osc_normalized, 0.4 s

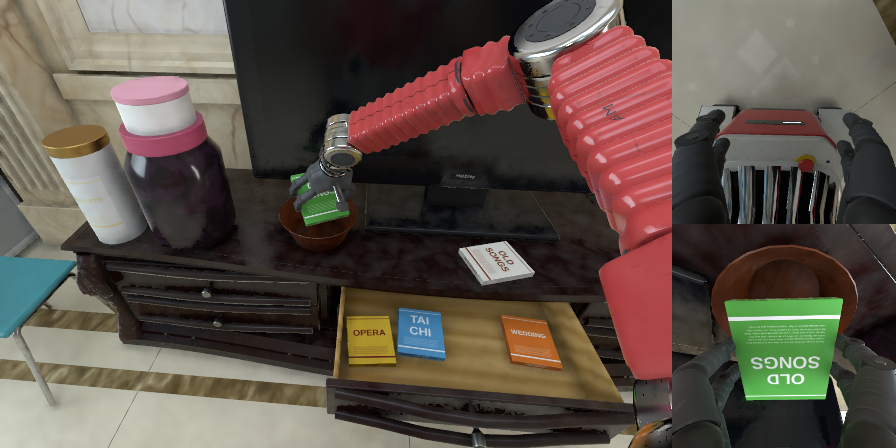R 758 -457 299, 53 -17 -83, 30 95 0, 102, tips 18 -58 147, 18 60 147, -18 60 147, -18 -58 147. L 326 -21 45, -1 0 -100, 0 -100 0, 126, tips 18 74 147, 18 -74 147, -18 -74 147, -18 74 147. Head -40 39. Camera 225 -55 752, 59 -50 -63, -64 -76 0

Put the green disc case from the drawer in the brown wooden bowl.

[0.055, -0.017, -0.178, 0.000, 0.000, 0.000, -0.38, 0.000, 0.000, 0.000, 0.000, 0.000, 0.000, 0.000, 0.000, 0.000, 0.000, 0.000, 0.000, 0.000, 0.000, 0.000, 0.000, 0.000, 0.000, -1.00, 0.000, 0.000, 0.000, 0.000, 0.000, 0.000, 0.000, 0.000, 0.000, 0.000, 0.000, 0.000, 0.000, 0.000]
